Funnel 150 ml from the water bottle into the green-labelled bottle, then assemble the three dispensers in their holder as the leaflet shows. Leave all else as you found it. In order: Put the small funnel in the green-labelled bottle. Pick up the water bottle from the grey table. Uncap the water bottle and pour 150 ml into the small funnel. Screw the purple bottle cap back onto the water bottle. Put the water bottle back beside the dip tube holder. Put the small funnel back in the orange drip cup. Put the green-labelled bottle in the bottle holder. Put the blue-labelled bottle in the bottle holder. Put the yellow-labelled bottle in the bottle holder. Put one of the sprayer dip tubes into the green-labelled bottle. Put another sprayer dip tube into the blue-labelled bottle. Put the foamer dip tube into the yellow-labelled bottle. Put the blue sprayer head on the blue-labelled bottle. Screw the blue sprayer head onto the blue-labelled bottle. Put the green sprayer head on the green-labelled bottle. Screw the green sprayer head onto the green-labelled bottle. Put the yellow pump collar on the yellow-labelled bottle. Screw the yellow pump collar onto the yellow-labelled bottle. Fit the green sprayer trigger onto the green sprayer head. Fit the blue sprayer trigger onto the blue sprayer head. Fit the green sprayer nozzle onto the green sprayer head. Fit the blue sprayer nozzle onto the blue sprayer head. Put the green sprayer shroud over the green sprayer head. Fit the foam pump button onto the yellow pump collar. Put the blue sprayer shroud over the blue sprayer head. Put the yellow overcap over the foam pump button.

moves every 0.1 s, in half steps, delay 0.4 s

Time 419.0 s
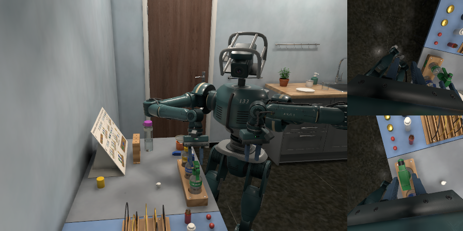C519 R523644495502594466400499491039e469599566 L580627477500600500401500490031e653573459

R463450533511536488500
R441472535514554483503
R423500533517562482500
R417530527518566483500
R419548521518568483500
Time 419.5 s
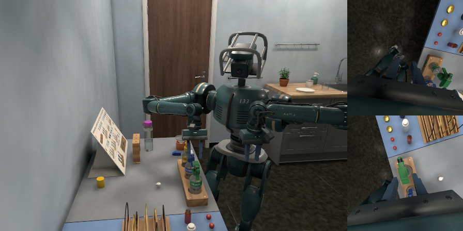C519 R521637499502594467400502498039e468596568 L580627477500600500401500490031e653573459

R424562517516568487500
R428572515517568489500
R432580515517568492500
R435586515517568492500
R442586515515566496500e502526508
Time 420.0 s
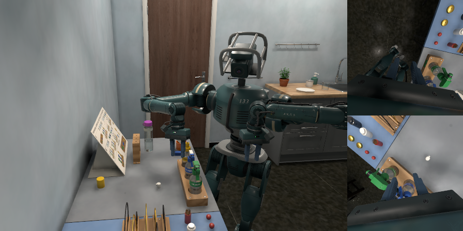C519 R501641507502598481418513556042e463598580 L580627477500600500401500490031e653573459

R447586515514562497500e503526507
R461578512511550498500e504526501
R477572509507534500500
R492550504504520501500
R499522502
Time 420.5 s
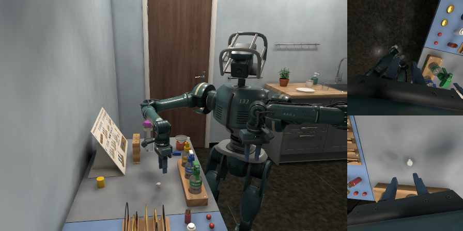C519 R484663511501600495467505594042e463606585 L580627477500600500401500490031e653573459

R500504500
hold
hold
R501502498499488502500
R501502498499478502500
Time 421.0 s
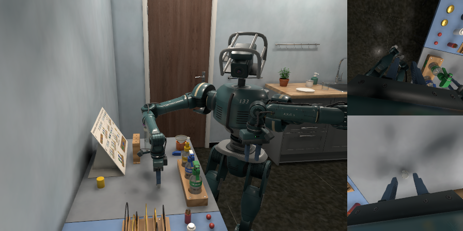C519 R480677513501600500490500599042e464611585 L580627477500600500401500490031e653573459

R501504498501474503500
R500506500501476503492
R500514500500484500500
R500524500500494500500
R500526500
R500522500
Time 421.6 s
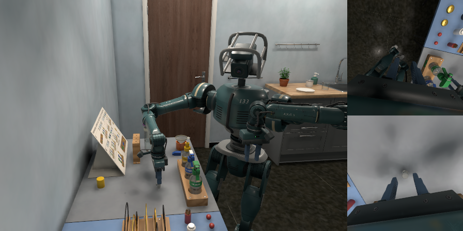C519 R480677513500600500477500597042e464611585 L580627477500600500401500490031e653573459

R500514500
hold
hold
R500500500500500500466
hold
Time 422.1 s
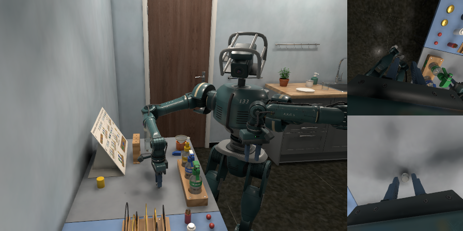C519 R480682513500600500470500595034e465614584 L580627477500600500401500490031e653573459

hold
hold
hold
hold
R500498500
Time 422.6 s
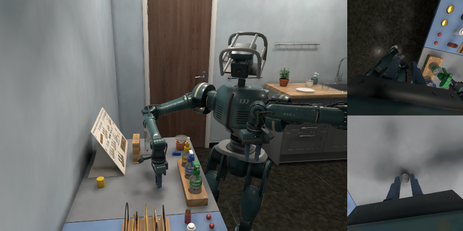C519 R480683513500600500470500595021e465614584 L580627477500600500401500490031e653573459

R500490500
R500480500
R500466500
R500460500
R500474500
R500492500
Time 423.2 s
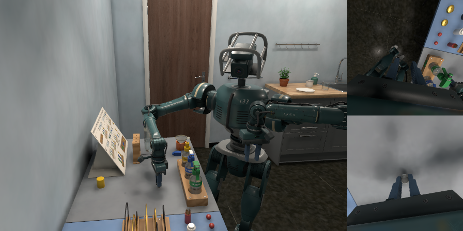C519 R480682513499600500470500595018e465614584 L580627477500600500401500490031e653573459

hold
hold
R502466501
R502430501
R501404498
R498396499
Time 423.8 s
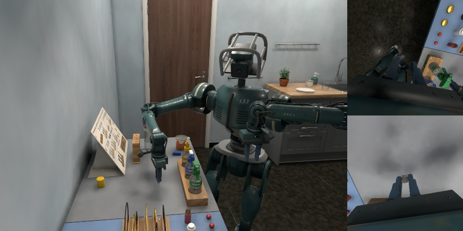C519 R480675512500600500470500595018e464611585 L580627477500600500401500490031e653573459

R494388501e495448497
R492388502
R496394502
R503404502
R506416502
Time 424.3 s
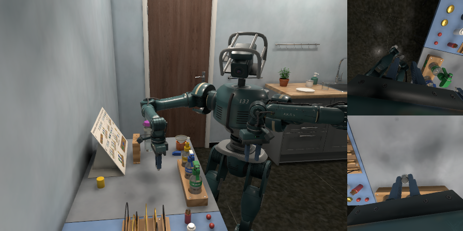C519 R480654512499600500470500596018e463604585 L580627477500600500401500490031e653573459

R504434501e504460491
R503464499e502472497
R501488498e501490498
Re500498500
hold
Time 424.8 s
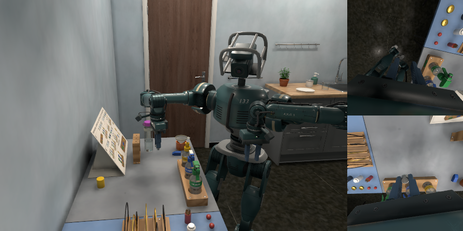C519 R480628513500600500470500596018e462592583 L580627477500600500401500490031e653573459

hold
B501500494
B502501484
B504502472
B506502461
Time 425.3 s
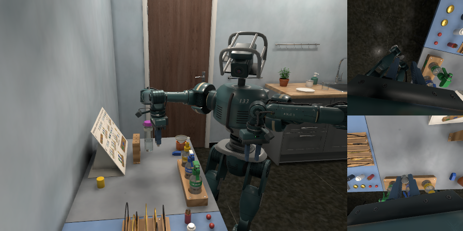C519 R480625512500600500471500596018e463588583 L580627477500600500401500490031e653573459

B508502450
B509503442
B510504434
B511504428
B512503424
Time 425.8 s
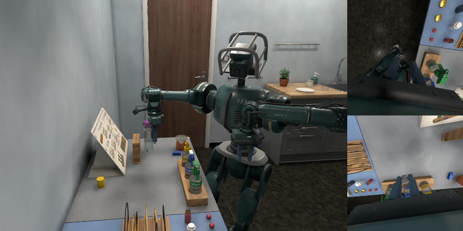C519 R474625521499600500480500598018e463588591 L570627477500600500400500499031e643573453

B513503422
B513504421
B512504422
B511504424
B511503429
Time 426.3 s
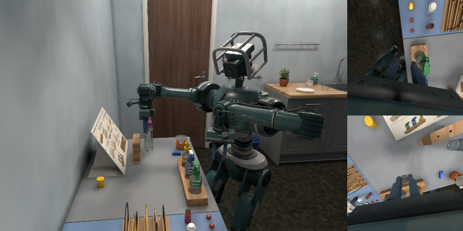C519 R462625548499600500505500600018e469588617 L543627480500600500403500525031e609573439

B510503435
B509503443
B507503453
B506502463
B504501474
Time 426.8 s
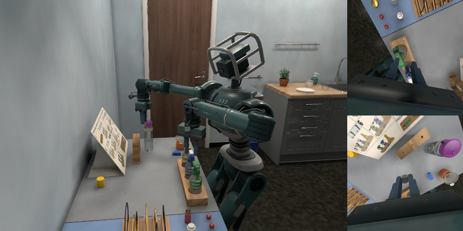C519 R456625579500600500533500594018e483588644 L516627491500600500414500551031e567573433

B502500485
hold
hold
hold
hold
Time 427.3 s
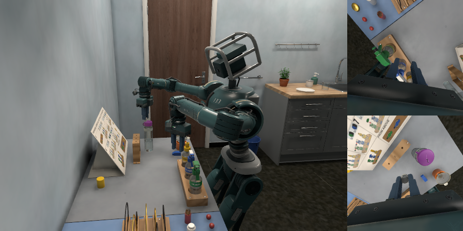C519 R457626595500600500546500589018e494588657 L503627500500600500422500563031e543573435

hold
R532498478500484500500 L486498467
R565494452500464500500 L472496433
R588490433502446501500e492474483 L464496406
R593488429501436498500e487468470 L459496399
R592488434501432498500 L455500398
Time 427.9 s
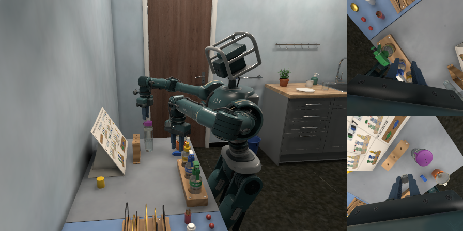C519 R457626595500600500547500589018e495588657 L503627500500600500422500563031e542573436

R588488436499428497500 L453506404
R583490440498426499500 L458508419
R578494444498426499500 L467506437
R573498448500426500500e485478447 L483502465
R571500451501426498500e488470449 L493500488
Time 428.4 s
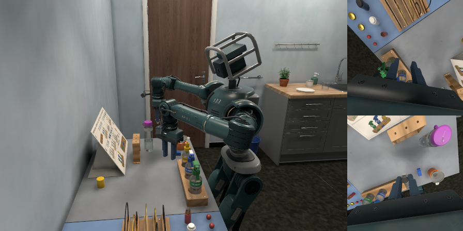C519 R478623580499600501500499600018e492583651 L493626477500600500422500563031e551579430

R566504455501428498500e488484446 L498500499
R562510457498428499500e487502443
R558518459498428499500
R556524463500428500500
R547532469500426500500
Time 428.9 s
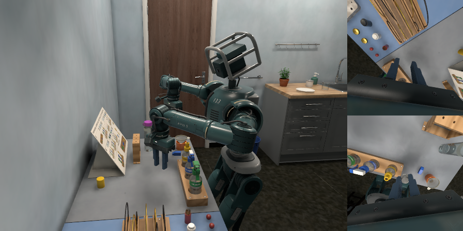C519 R499622565500600501436499577018e487579637 L486627464500600500422500563031e553581430

R538540475500430500500
R524548485498444499500
R512550493498462499500
R504532498500480500500
hold
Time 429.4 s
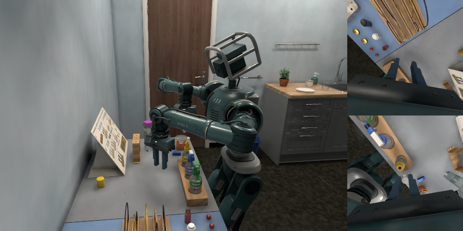C519 R514627554500600501402500520018e484582622 L486627464500600500422500563031e553581430

R498502499
hold
hold
R497502501
R496506499
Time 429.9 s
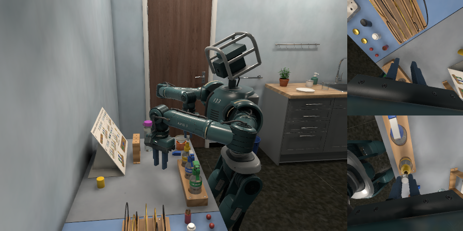C519 R517636552500600500401500488018e483588618 L486627464500600500422500563031e553581430

R496510499
R498510499
R500510500
R500512500
R500512500
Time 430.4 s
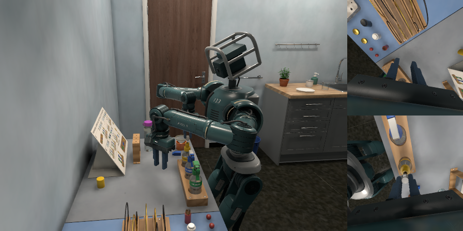C519 R517637552500600501401500489018e483589618 L486627464500600500422500563031e553581430

R500512500
R500512500
R500512500
R500510500
R500512500
